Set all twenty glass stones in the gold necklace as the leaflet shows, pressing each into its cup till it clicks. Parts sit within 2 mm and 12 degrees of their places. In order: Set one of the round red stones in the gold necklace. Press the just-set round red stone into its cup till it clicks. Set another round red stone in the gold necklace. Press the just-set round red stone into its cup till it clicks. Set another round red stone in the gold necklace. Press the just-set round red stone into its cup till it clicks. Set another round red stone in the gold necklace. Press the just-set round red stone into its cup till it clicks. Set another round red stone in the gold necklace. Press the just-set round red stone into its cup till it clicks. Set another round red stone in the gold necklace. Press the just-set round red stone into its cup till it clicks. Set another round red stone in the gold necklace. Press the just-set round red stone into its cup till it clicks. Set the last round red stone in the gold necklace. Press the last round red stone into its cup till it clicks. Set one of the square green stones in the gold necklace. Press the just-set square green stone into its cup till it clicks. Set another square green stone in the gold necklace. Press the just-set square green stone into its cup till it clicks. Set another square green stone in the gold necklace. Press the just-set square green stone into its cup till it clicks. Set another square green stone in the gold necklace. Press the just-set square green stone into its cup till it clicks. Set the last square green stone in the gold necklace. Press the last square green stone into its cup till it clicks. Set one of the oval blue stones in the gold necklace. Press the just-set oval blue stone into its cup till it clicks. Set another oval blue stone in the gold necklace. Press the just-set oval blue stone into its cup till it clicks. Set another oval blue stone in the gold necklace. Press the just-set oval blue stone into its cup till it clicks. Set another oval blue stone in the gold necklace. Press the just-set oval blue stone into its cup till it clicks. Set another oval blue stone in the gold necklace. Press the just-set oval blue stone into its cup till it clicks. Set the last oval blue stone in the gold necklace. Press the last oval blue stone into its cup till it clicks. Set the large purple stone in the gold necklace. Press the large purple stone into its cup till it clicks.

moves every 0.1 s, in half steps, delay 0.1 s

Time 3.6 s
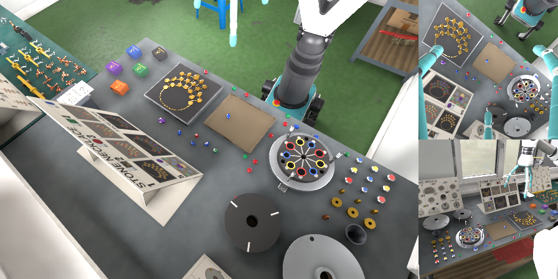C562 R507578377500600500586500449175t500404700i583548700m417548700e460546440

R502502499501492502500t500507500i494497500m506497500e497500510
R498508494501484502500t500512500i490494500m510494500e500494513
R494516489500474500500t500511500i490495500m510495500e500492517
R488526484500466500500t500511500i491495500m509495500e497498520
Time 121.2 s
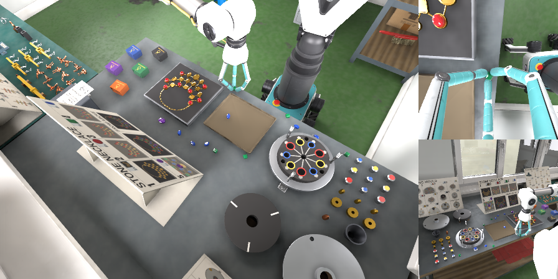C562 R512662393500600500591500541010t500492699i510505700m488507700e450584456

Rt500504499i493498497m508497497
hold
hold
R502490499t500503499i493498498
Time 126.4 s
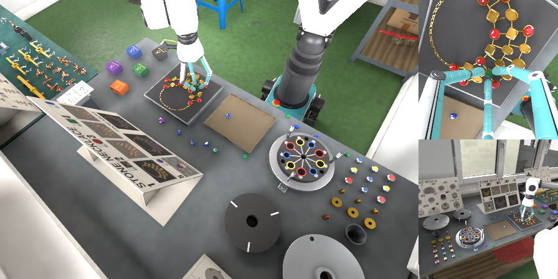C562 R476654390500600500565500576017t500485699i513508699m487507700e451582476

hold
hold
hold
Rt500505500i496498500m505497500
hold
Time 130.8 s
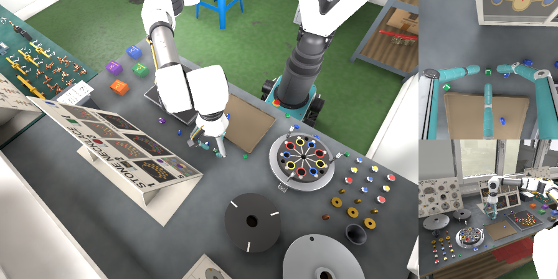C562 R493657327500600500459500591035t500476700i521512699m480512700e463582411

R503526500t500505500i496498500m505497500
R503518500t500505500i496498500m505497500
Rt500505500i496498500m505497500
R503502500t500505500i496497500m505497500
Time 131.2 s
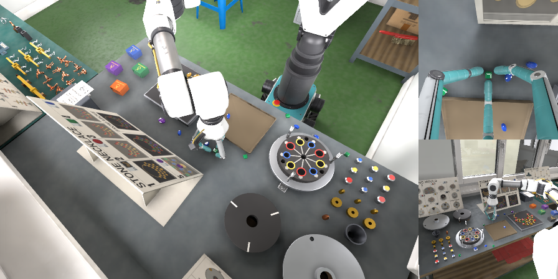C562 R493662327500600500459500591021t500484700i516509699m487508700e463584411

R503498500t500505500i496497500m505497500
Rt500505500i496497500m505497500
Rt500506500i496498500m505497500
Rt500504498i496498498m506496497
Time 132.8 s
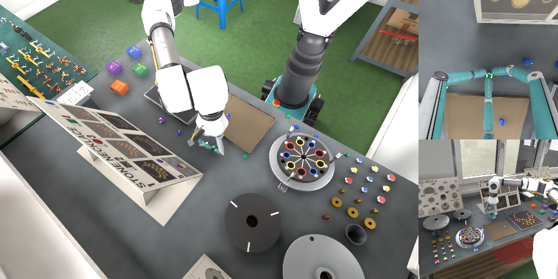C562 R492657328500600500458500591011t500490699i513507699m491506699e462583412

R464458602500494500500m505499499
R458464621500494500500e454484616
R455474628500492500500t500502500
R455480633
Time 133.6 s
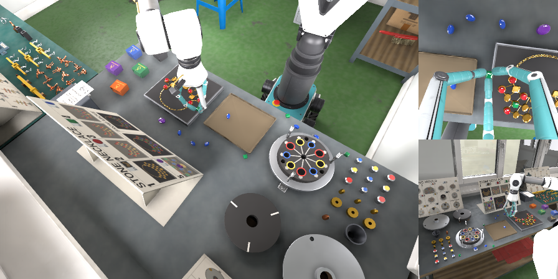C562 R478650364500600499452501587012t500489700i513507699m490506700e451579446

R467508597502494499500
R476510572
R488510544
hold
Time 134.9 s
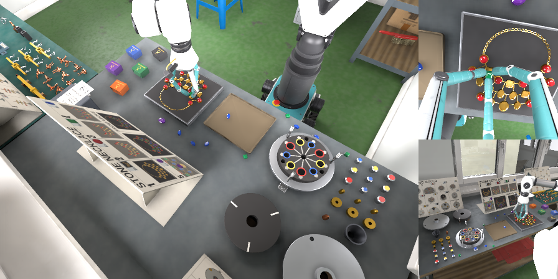C562 R472653381500600500450500586012t500489700i513507699m490506700e450582467

hold
hold
R503500500
hold
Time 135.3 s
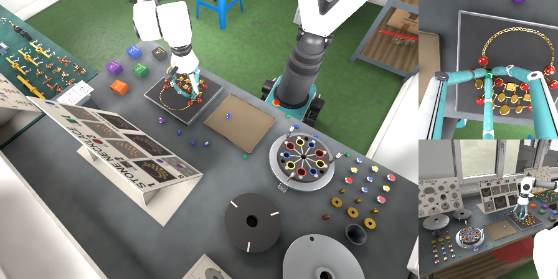C562 R472656381500600500450500587012t500489700i513507699m491506700e450583467

hold
Rt500501499i497499499m502500499
Rt500499500i500500501m500500501
Ri501500500m499500500
Rt500498500i501501500m499501500
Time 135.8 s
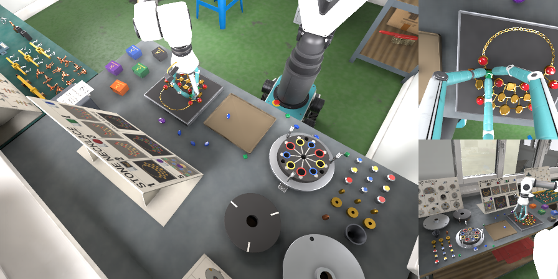C562 R472656381500600500450500587013t500488700i513507700m490506700e450583467

Rt500498500i502501499m498501499
Rt500498500
Rt500498500i501500500m498501500
Ri499500500
R503490500i498499500
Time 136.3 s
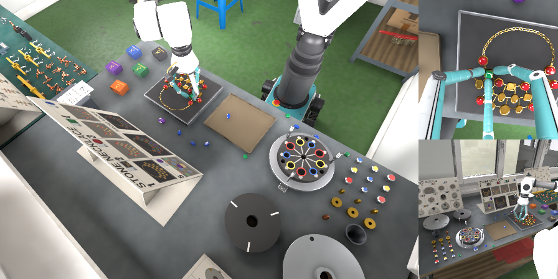C562 R472656381500600500450500587018t500485700i515508699m487507700e450583467

R500478500e501490504
R500472500
hold
hold
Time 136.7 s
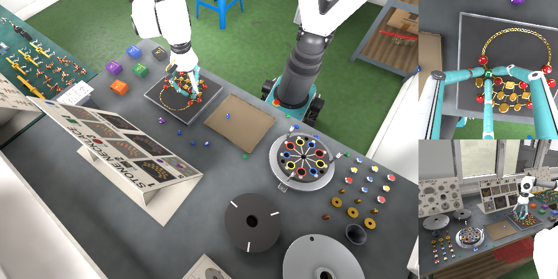C562 R472653381500600500450500587018t500485700i513507699m487508700e450582467

hold
hold
Rt500505500i496498501m505497500
R503500500
Rt500505500i496498500m505497500
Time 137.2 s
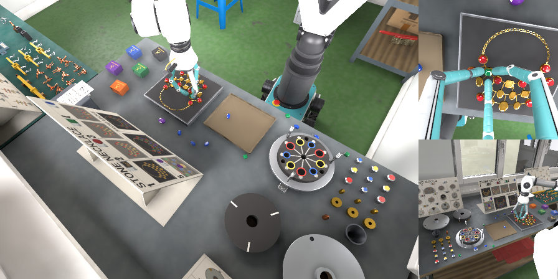C562 R472653381500600500450500587015t500486700i513507699m488507700e450581467

R503502500t500505500i495497500m505497500
R503506500t500505500i495497500m505497500
R503512500t500505500i495497500m505497500
Rt500504499i495498498m505497498
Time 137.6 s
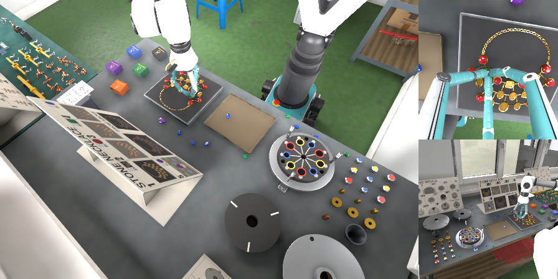C562 R472653381500600500450500587001t500493700i507504700m495503700e450581467

R503508500t500508496i490494495m511494495
hold
hold
Rt500506498m510494496
hold
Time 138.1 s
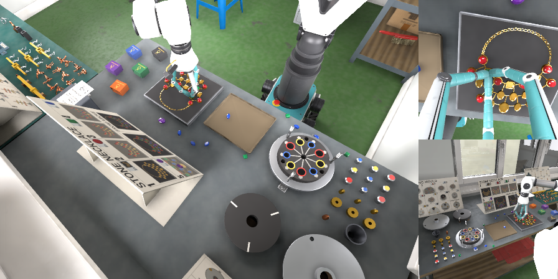C562 R472654381500600500450500587000t500495699i506503699m495503699e450582467

R504504499
R518496497500494500500t500500499i496498498m504498498
R536486491500486500500t500488501i507505500m492505500
R568478482500476500500t500481501i514509500m484509500
R601474475500468500500t500483501i513507500m483509501
R626476469500464500500i509505500e498488424
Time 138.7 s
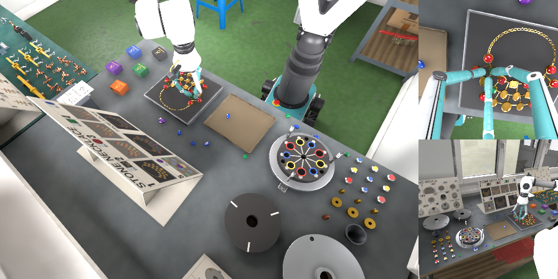C562 R476653380500600500446500584019t500483699i514508699m488507699e450581464

R641482465500462500500e502486406
R649486462500462500500i501500500e507486392
R650490461500460500500e513490383
R653494461500460500500i499500500e520492376
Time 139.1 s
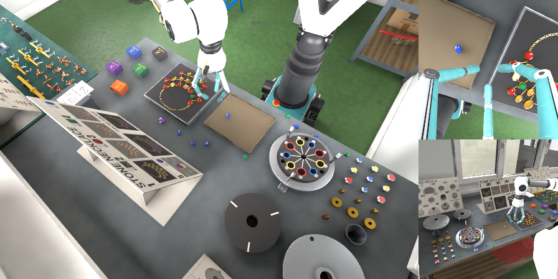C562 R496650375499600500430500572038t500475700i523513700m478513700e450579450

R653498461499460498500e533498366
R653500461499460498500e540496366
R653504461499462498500
R653508461500462500500
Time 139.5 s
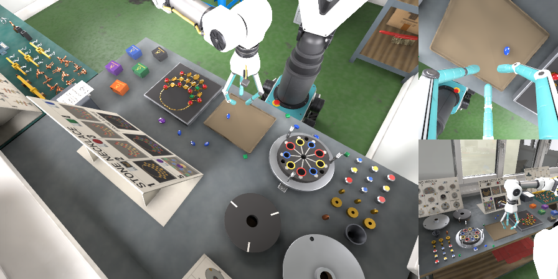C562 R519650368499600500416499555038t500475700i522513700m478513700e455578428

R651512462500462500500
R645516464500462500500
R633520468499462498500
R607526476499466498500e562514416
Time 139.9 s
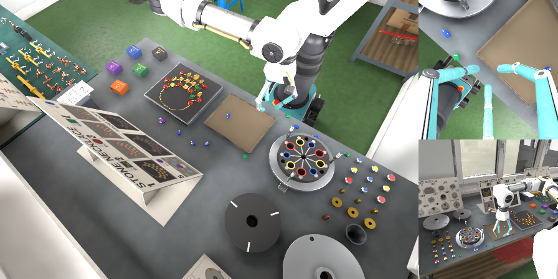C562 R543652362499600500407499536038t500475700i522513700m478513700e466578405

R577530483499472498500
R546524491499482498500
hold
hold
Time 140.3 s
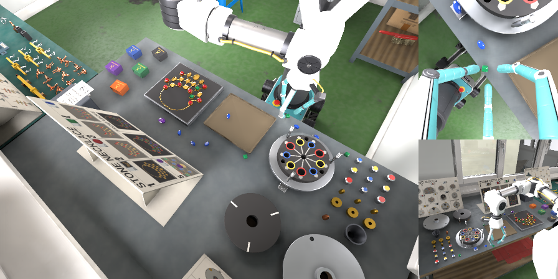C562 R557656359499600500402499521038t500475700i522513700m478513700e476580393

R503500500500498500500
hold
hold
R504510499t500503500i498498500m503498500
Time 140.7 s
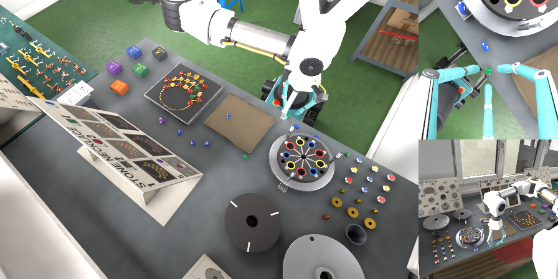C562 R558657359500600500402500519038t500475700i522513700m478513700e476580393

R504522499t500505500i496497500m505497500
R504530499t500505500i496497500
R503528500t500505500i496498500m505497500
R503518500t500505500i496498500m505497500
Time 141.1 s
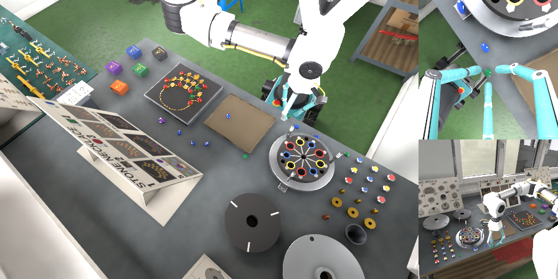C562 R558660359500600500402500519029t500480700i518510699m482510700e477582393

Rt500505500i496498500m505497500
Rt500505500i496497500m505497500
Rt500505500i496497500m505497500
Rt500505500i496498500m505497500
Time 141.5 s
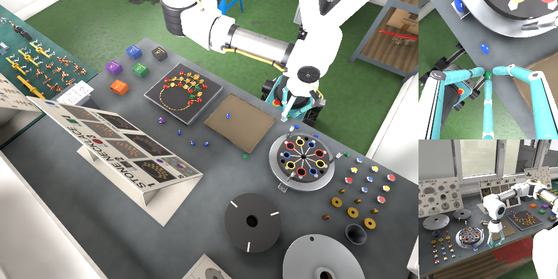C562 R558662359500600500402500519017t500486700i514508699m487507700e477583392

R502498499t500505500i495498500m506497499
Rt500502499i498499499m504498498
Rt500505498i493495497m509495497
Ri492495496m509495496
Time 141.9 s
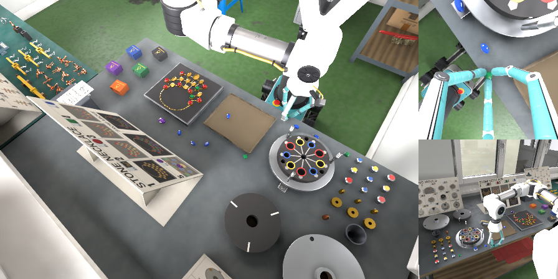C562 R558662359500600500402500519012t500490700i511507700m488506700e477583392

R503498500t500504499i494496498m506497498
hold
hold
R503490500i494497498
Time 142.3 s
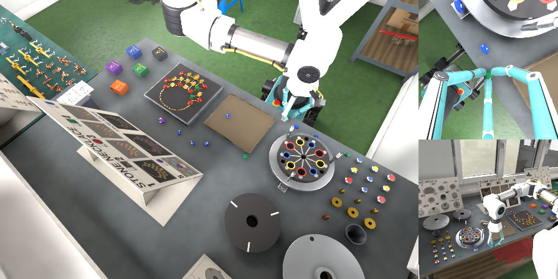C562 R558662358500600500402500519011t500489700i512506700m489506700e477583392

R501482502
R494468505500506500500
R480458510500512500500
R453452520500520500500
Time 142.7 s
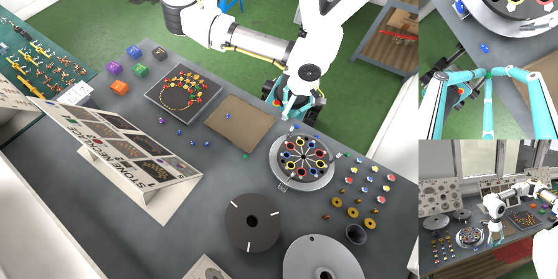C562 R558660359500600500402500519011t500490700i512506700m489506700e476582393

R423450530500526500500
R394454542500530500500i495497498m505498498
R375460550500530500500e416482632
R366468555500532500500e420488647
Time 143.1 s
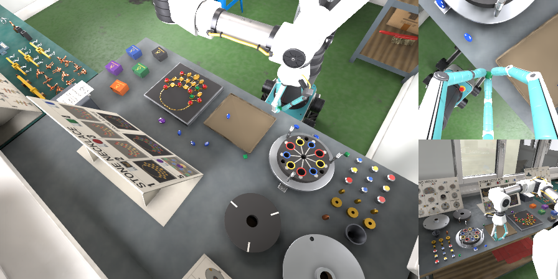C562 R547653362500600500405500531011t500490700i512506700m489506700e468579402

R360474557503532500500e429492652
R360480557503532500500e438500658
R359484555501532502500e449504660
R360488557501532502500e459508663
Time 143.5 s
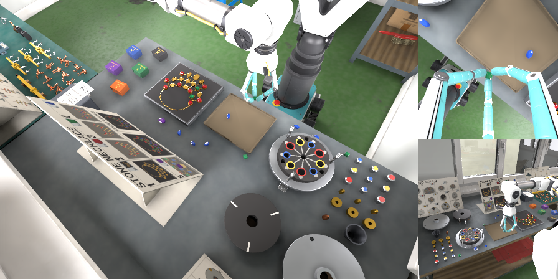C562 R526648370500600500412501547011t500490700i512506700m489506700e456577426

R360490557501532502500e471508659
R359494558501532502500
R357498556501532502500
R357500556501532502500
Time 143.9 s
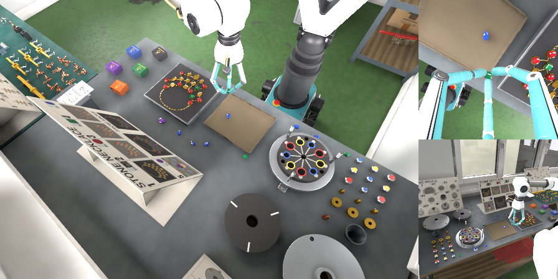C562 R503647379501600500421501561011t500490700i512506700m489506700e450578450

R359504555501532502500
R365510553501530502500
R375514550501530502500
R401520541500526503500
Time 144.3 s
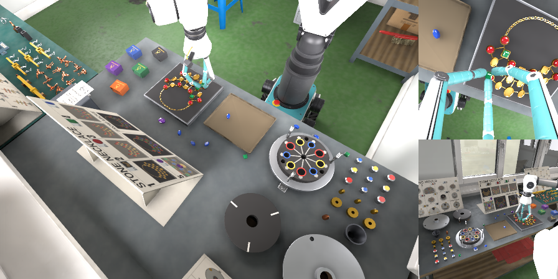C562 R480648387501600500433500574011t500490700i512506700m489506700e451581471

R428522531500522503500
R459516518500516503500
hold
hold
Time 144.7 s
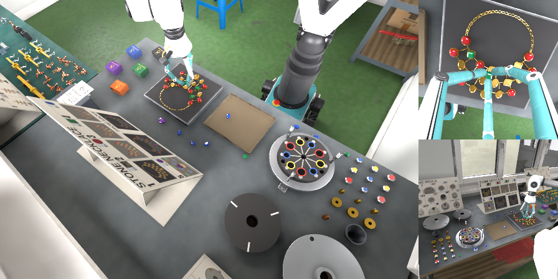C562 R467651393500600500443500582011t500490700i512506700m489506700e452582480

R500498500
hold
hold
R503508500
R503518500500502500500
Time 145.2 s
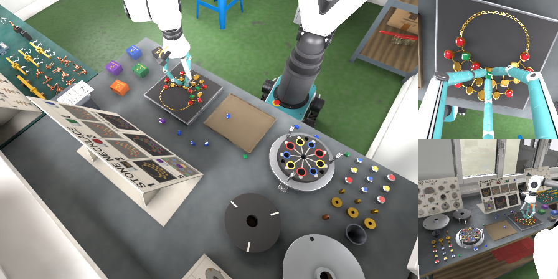C562 R465652393500600500444500583011t500490700i512506700m489506700e452583481

R503524500
R503522500
Rm504498499
hold
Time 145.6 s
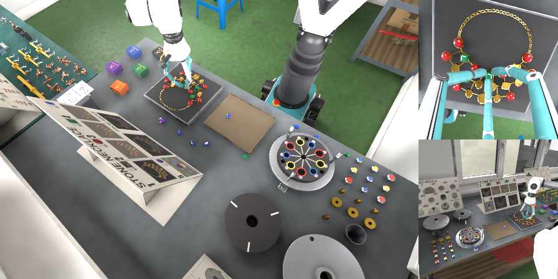C562 R465655393500600500445500584011t500490700i512506700m489506700e452583481

hold
hold
Rt500502499i496498499m504499499
Rt500501500i499499500m501500500
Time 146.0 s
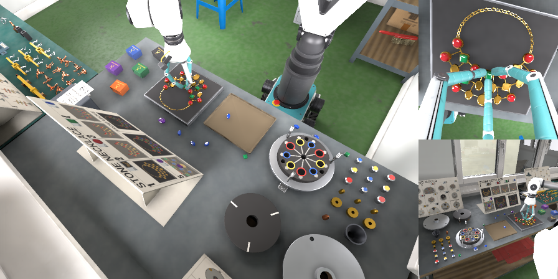C562 R465656393500600500445500584011t500490700i511506700m489506700e452584481

Rt500499500i501500500m499500500
Rt500499500i501501500m499501500
Rt500498500i502501500m498501500
Rt500498500m498501500
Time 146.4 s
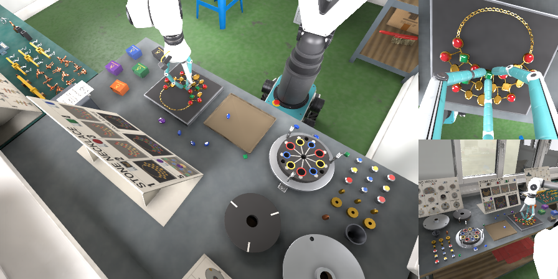C562 R465656393500600500445500584014t500488700i513507700m488507700e452584481

Rt500498500
Rt500497500i499500500
R503496500
R503484500t500497500
R503474500m501500500
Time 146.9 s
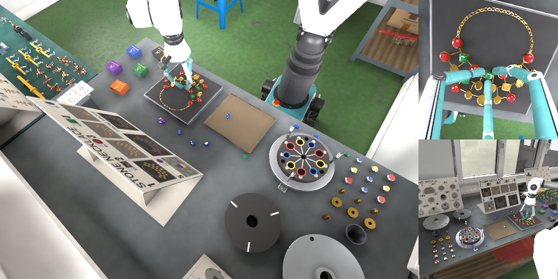C562 R465656393500600500445500584017t500486699i513508700m486508700e452584481

R503474500
Rt500501500
hold
Rm500500499
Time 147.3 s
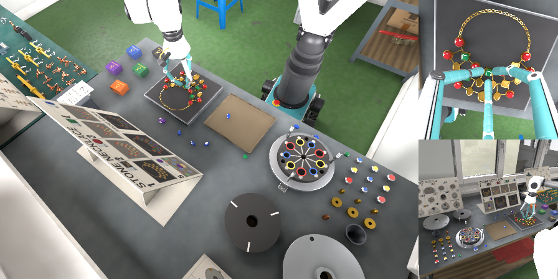C562 R465653393500600500445500584018t500485699i513508700m487508700e452583481

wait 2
Rt500505500i495497499m504498500
R501498502
R501500502t500505500i495497500m504498500
R501502502t500505500i496498500m504497500
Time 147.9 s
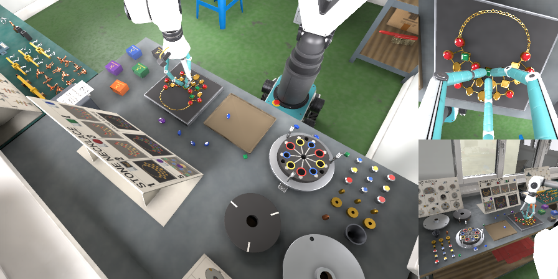C562 R465653393500600500445500584008t500490699i509505699m490506699e452583481

R503508500t500505500i496498500m504497500
R503512500t500505500i496497500m504498500
Rt500504500i496497500m504498500
Rt500506498i493496497m507496497
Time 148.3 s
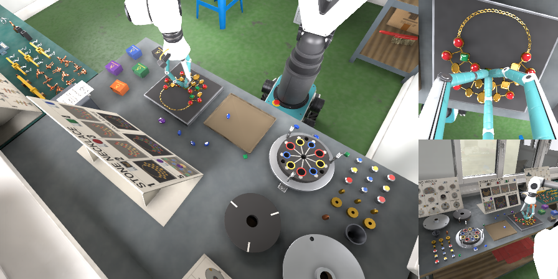C562 R465654393500600500445500584000t500494700i506504700m494504700e452583481

Rt500507497i491494496m509494496
hold
R503504500
Rm509495496
R504502499500502500500
R510494490500508500500t500501498i496498497m504498497e498492494
R519486476500516500500t500490500i506503499m494503500
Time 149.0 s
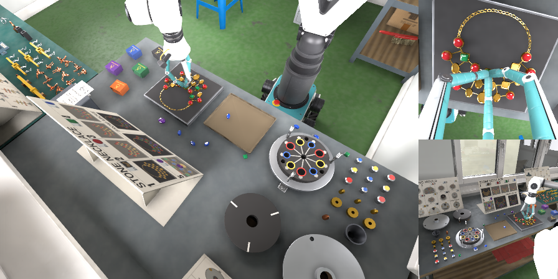C562 R465654393500600500445500584000t500496699i505504700m494504699e452583481

R539480451500522500500t500484501i512506500m488506501
R554476428500530500500t500485501i513507501m488507501
R568478410500534500500
R575480397500536500500t500498500
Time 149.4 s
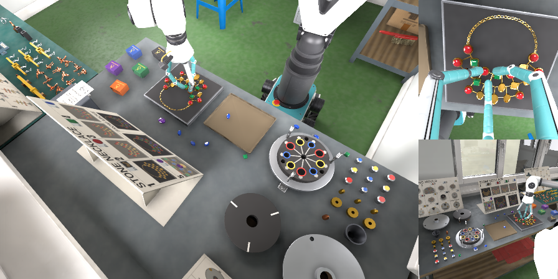C562 R470652387500600500454500589025t500481700i516509699m484509699e451582474

R581484390500536500500e496488371
R584488388500538500500e504486365
R584492388500538500500
R583494386498538501500
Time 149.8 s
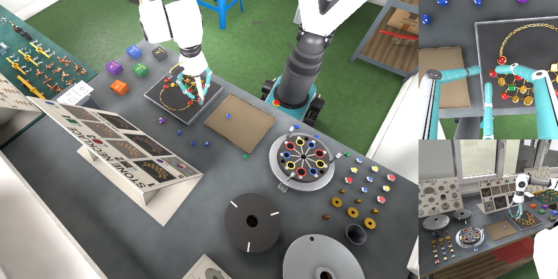C562 R481650371500600501473499596030t500479700i519511699m482511699e450580453

R584498388498538501500
R584500388498538501500
R584502388498538501500
R584504388497538500500e547498378
